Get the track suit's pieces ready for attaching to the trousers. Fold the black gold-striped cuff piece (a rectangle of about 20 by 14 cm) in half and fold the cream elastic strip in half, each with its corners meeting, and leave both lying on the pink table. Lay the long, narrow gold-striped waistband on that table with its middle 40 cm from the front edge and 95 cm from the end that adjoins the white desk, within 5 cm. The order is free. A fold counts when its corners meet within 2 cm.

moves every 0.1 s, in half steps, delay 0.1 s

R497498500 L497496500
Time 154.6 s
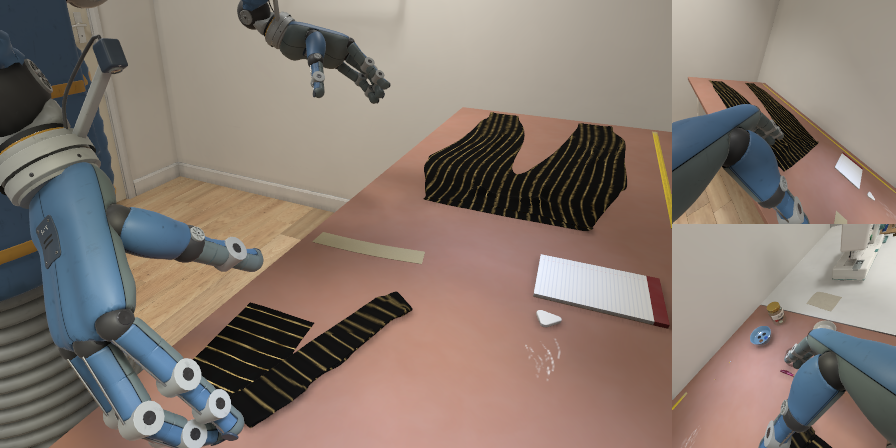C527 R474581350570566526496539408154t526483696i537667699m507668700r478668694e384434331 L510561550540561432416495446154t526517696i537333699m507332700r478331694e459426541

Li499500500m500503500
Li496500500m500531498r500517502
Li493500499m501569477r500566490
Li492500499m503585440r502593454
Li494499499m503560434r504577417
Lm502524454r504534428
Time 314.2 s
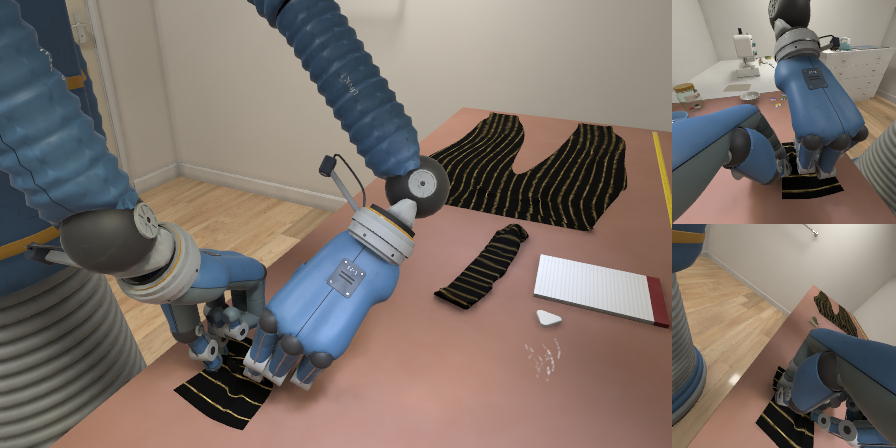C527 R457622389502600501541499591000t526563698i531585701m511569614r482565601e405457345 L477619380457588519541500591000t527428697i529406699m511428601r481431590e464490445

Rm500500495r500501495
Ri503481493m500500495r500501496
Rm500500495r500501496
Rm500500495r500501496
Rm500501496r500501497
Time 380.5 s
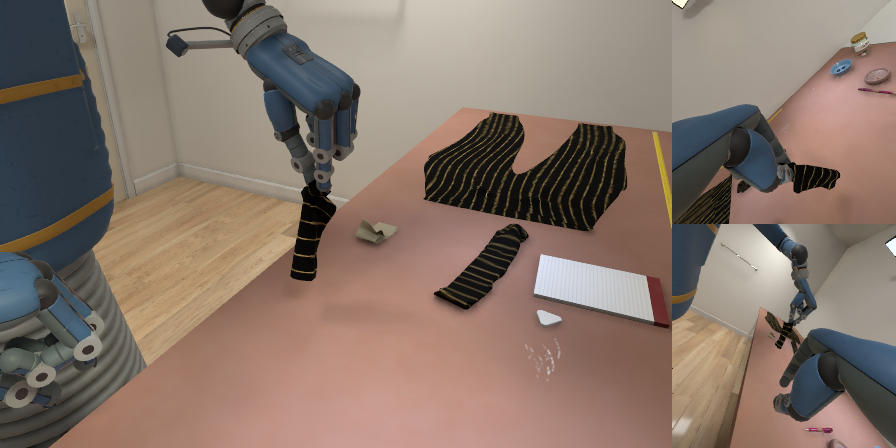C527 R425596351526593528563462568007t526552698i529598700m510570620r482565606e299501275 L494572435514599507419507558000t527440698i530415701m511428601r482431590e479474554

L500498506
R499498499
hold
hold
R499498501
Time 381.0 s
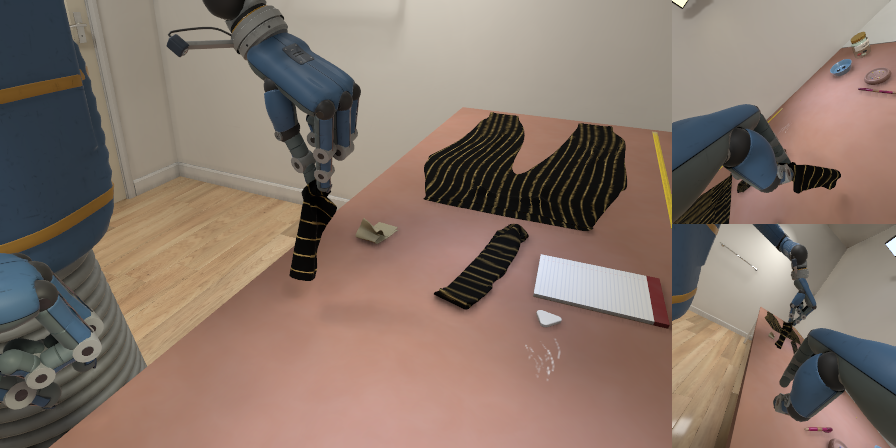C527 R425596351526593528563462568007t526552698i529598700m510570620r482565606e299501275 L494572436514599507419507558000t527440698i530415701m511428601r482431590e479474554

hold
hold
hold
hold
hold
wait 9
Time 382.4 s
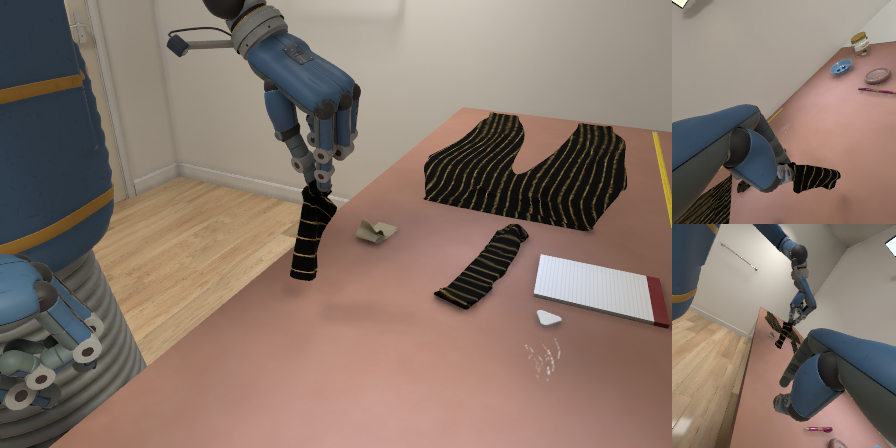C527 R425597351526593528563462568007t526552698i529598700m510570620r482565606e299501275 L494572436514599507419507558000t527440698i530415701m511428601r482431590e479474554

hold
hold
hold
hold
hold
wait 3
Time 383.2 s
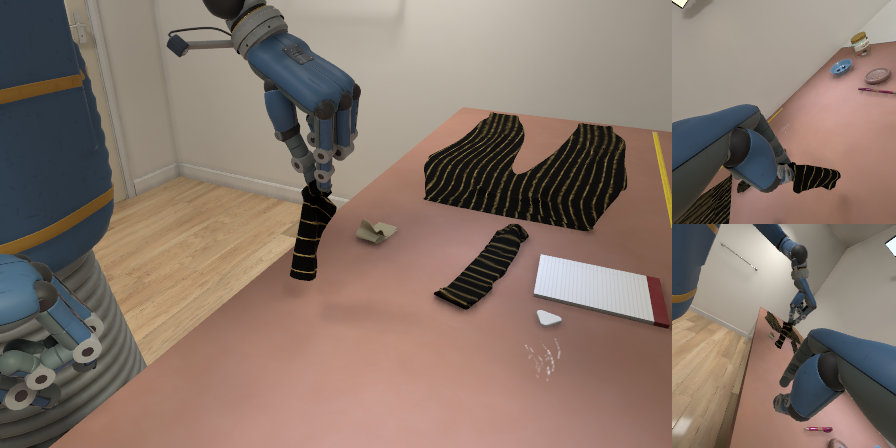C527 R425597351526593528563462568007t526552698i529598700m510570620r482565606e299501275 L494572436514599507419507558000t527440698i530415701m511428601r482431590e479474554

hold
hold
hold
hold
hold
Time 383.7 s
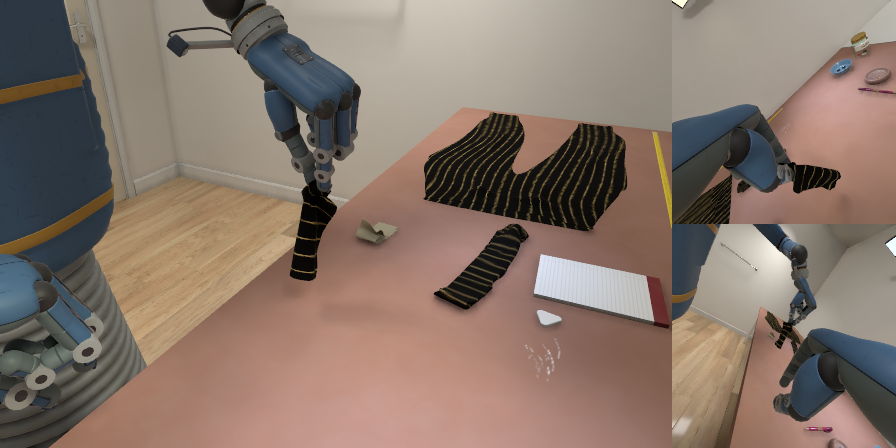C527 R425597351526593528563462568007t526552698i529598700m510570620r482565606e299501275 L494572436514599507419507558000t527440698i530415701m511428601r482431590e479474554

hold
hold
hold
hold
hold
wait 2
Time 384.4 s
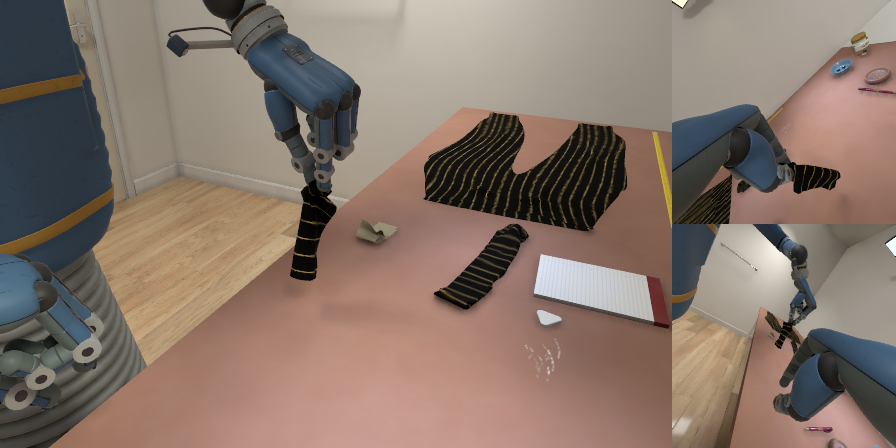C527 R425597351526593528563462568007t526552698i529598700m510570620r482565606e299501275 L494572436514599507419507558000t527440698i530415701m511428601r482431590e479474554

hold
hold
hold
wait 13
R497496500 L497498500
R489490491500502500500 L491506487501498499500
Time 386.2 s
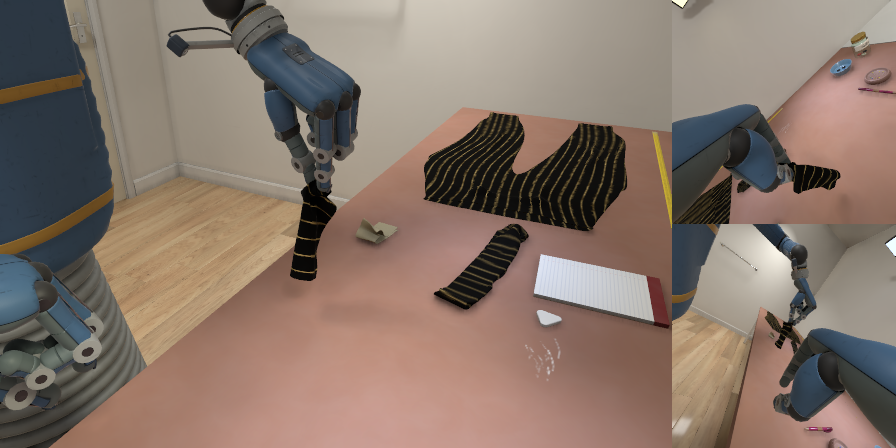C527 R425597351526593528563462568007t526552698i529598700m510570620r482565606e299501275 L494572436514599507419507558000t527440698i530415701m511428601r482431590e479474554

R475480476 L483516470506496497500
R455466452501504499500 L472528449510494493500
R438456430503506497500 L466536434513494491500
R424446412504508496500 L460540425515492489500
R416442406504508496500 L458544422516492488500e532518323
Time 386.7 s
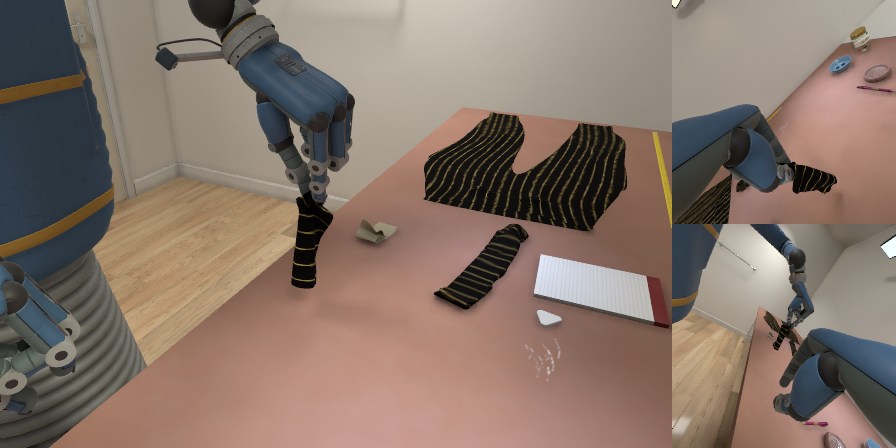C527 R421593345527592527564462567007t526552698i529598700m510570620r482565606e291500276 L492576430516598511418507557000t527440698i530415701m511428601r482431590e483474542

R416440406503508497500 L459548423516492488500
R421444412504508499500 L460550425516492488500
R435452427503506500500 L462554426515494489500
R448462444503504500500 L462554426516494491500
R469476466 L463556428514494492500e485546342
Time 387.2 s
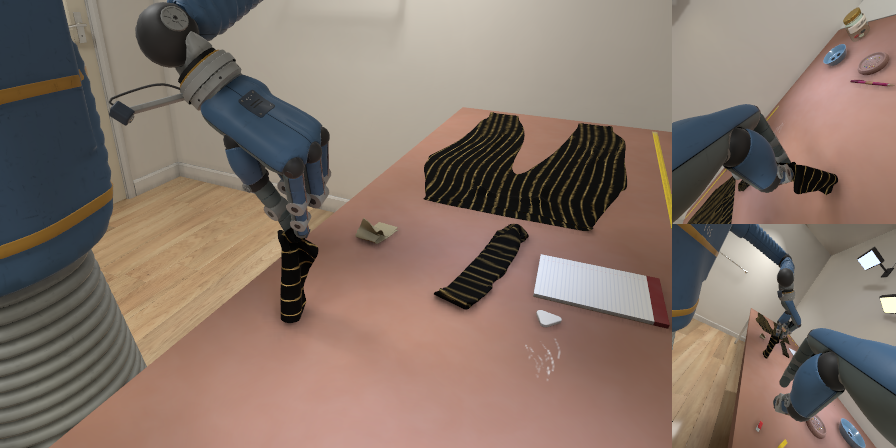C527 R406583328532591528566458562007t526552698i529598700m510570620r482565606e267497282 L485585416521595522415507552000t527440698i530415701m511428601r482431590e487477509

L462558429513494491500e479552351
L464558432512496492500e475558367
L467558438509496492500
L468556442509496492500
L471556445507498493500
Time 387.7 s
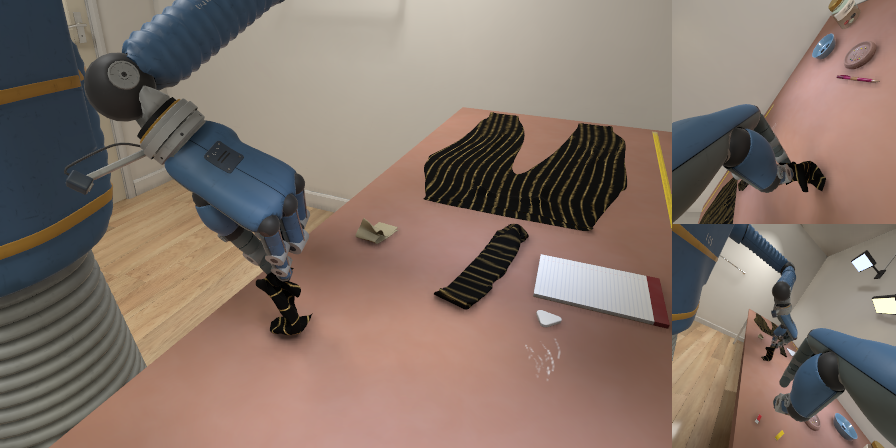C527 R402581323532590528567457561007t526552698i529598700m510570620r482565606e262497284 L479595404525591532413506550000t527440698i530415701m511428601r482431590e483486482

L469558446507498493500
R497496503 L472558449506498495500e461554411
L472560449506498495500e461560419
Re507500496 L474558451506498495500
L475552455504498496500
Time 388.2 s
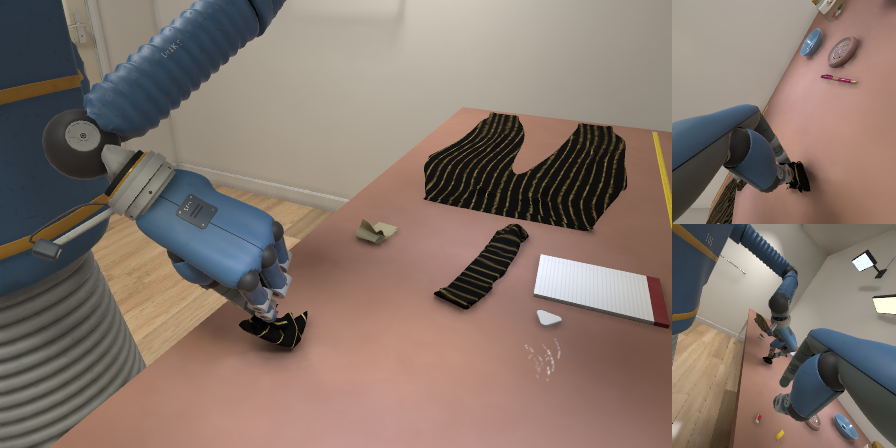C527 R402580323531591528567458561007t526552698i529598700m510570620r482565606e263497284 L473607393527588539412506547000t527440698i530415701m511428601r482431590e476495464

L479546462
L481536468
L484530474
L488520484
hold
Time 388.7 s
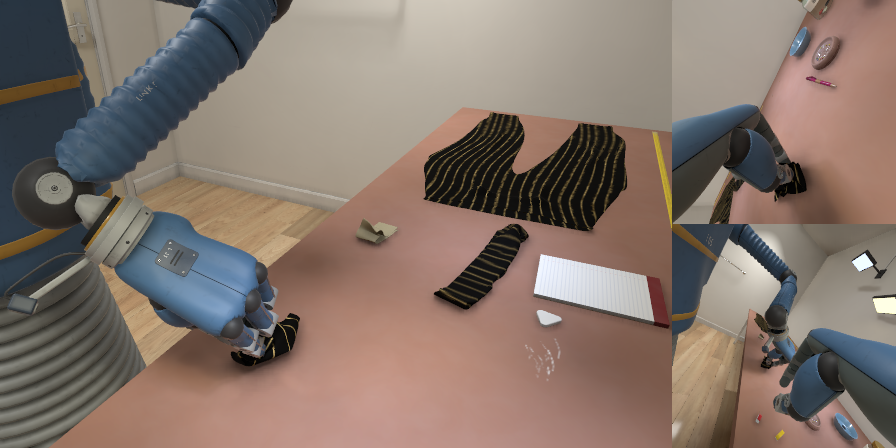C527 R402580323532591528567458561007t526552698i529598700m510570620r482565606e262497284 L470616386528586542411506546000t527440698i530415701m511428601r482431590e470503454

R500496503
hold
hold
hold
hold
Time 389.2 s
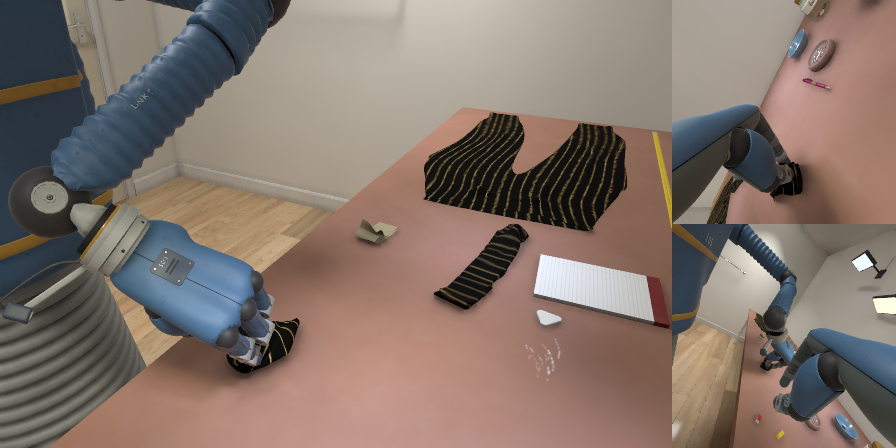C527 R402580323532591528567458561007t526552698i529598700m510570620r482565606e262497284 L469618384529586541412507547000t527440698i530415701m511428601r482431590e469504453

hold
hold
hold
hold
hold
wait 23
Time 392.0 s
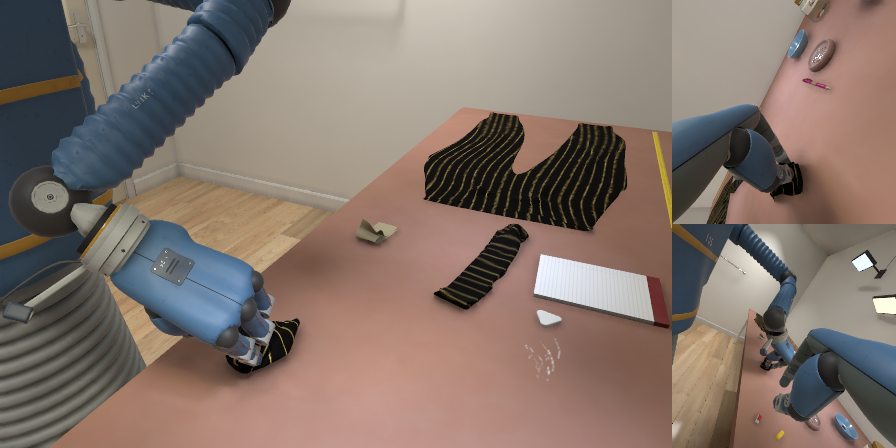C527 R402580323532591528567458561007t526552698i529598700m510570620r482565606e262497284 L469618384529587541412507547000t527440698i530415701m511428601r482431590e470504453

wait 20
L497498500t501485495
L497500497t501492497i502510496m500501504r500502504
L496502496t500504499i498489501m500501509r500504510
L496502496t500512500i499488499m500504513r500502509
L495500494t500515501i498481500m499502512r500503511
L495496494t500510501i499487500m500502506r500501508
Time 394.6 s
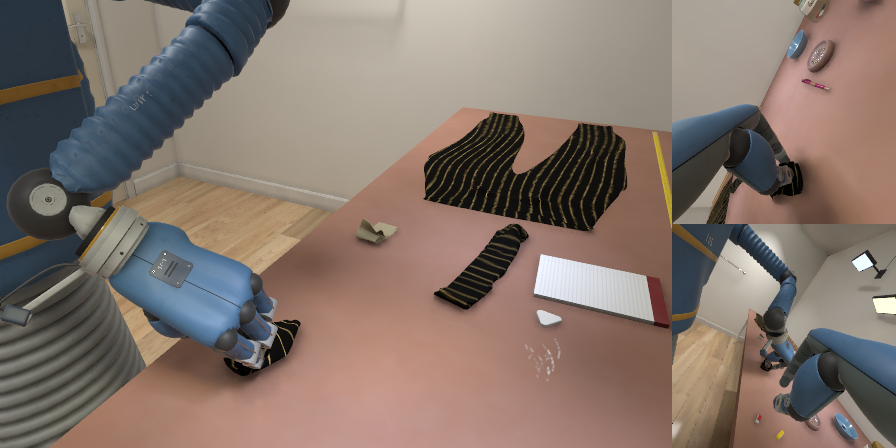C527 R402580323532591528567458561007t526552698i529598700m510570620r482565606e262497284 L468618383529586541412507547000t527443697i530408701m511431611r482434598e469505452

L493484493i499494500m500499503
L495470491m500499502
L493454490
L493446490m499499502e499478496
L495442494500502500500
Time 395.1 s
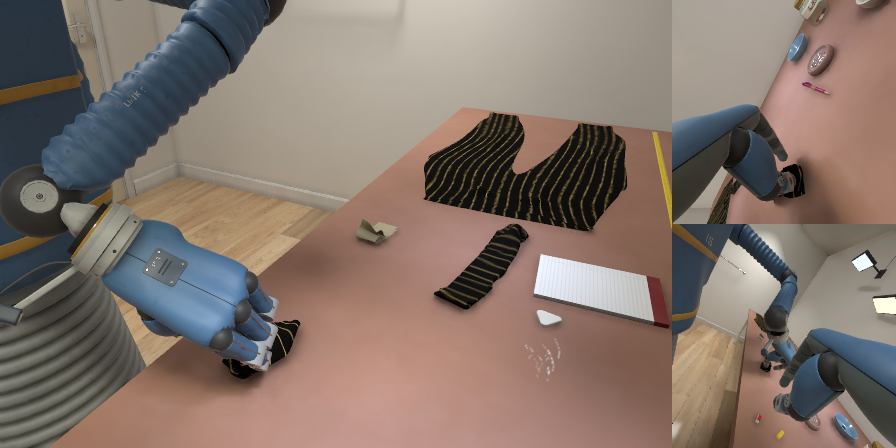C527 R402580323532591528567458561007t526552698i529598700m510570620r482565606e262497284 L468616381529587541412507547014t527453698i528397700m511431618r482435606e468503451

L501444501499504501500m500499501
L511450515494512505500
L519456526487522509500
L531458542481530512500e565452617
L539460557477538516500
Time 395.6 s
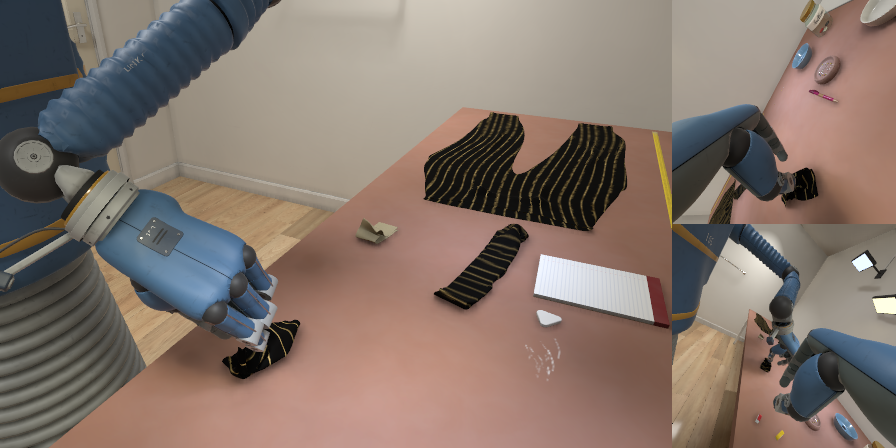C527 R402580323532590529567457561007t526552698i529598700m510570620r482565606e263496284 L468606381529588538414507551014t527453698i528397700m511430620r482435606e472496456

L544460565475540517500
L547460568474542519500
L547462568474542519500
R501498504 L548466570474542519500e538476718
R512504516499500501500 L548470570474542519500
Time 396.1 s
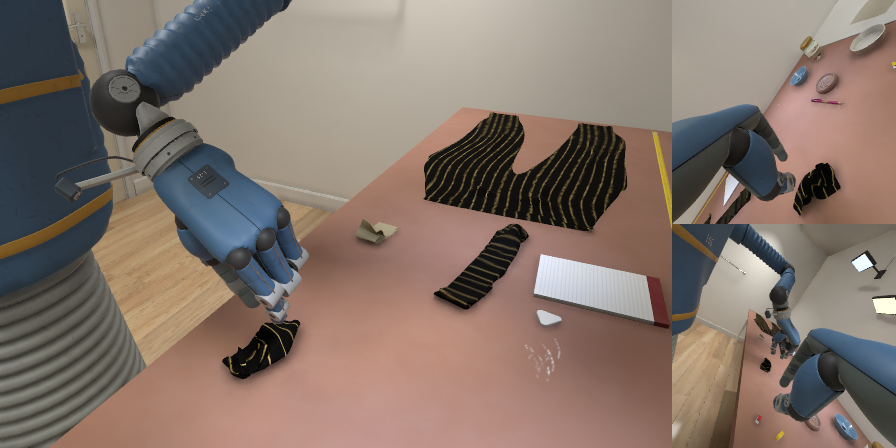C527 R402580324532590528567457561007t526552698i529598700m510570620r482565606e262497284 L476600390528595516429509570014t527453698i528397700m511430620r482435606e485486487

R524510532497498503500 L551474573474542519500
R545520554494498505500 L552480574478546518500
R562530573493496507500 L554484576484548515500
R575536586493496507500 L555490577487550512500
R580538592493494507500 L558494577490550510500
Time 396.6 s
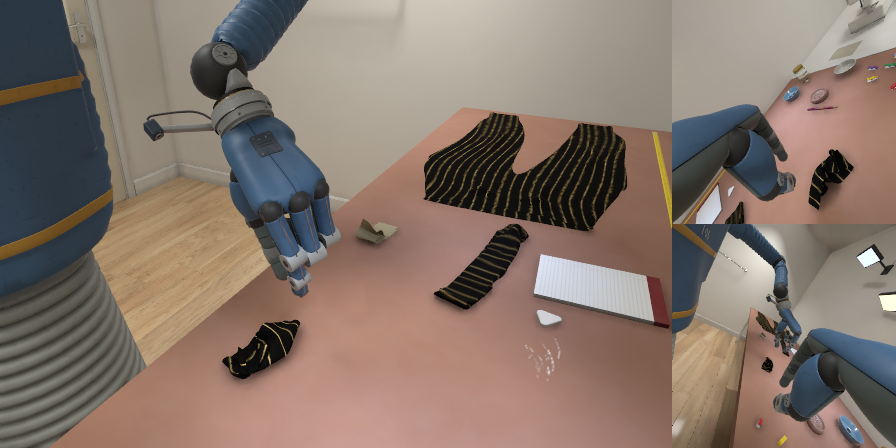C527 R407583329529592527567460562007t526552698i529598700m510570620r482565606e269498281 L485596402519598496452513587014t527453698i528397700m511430620r482435606e487482527

R580538595491494505500e637506468 L559498579491550511500
R580536595491494505500 L559502579491550511500e475432553
R578538596491496505500 L559502576491550511500
R580536595491496505500 L561502574490548510500
R580536595490496504500 L564502572491546508500e492384409
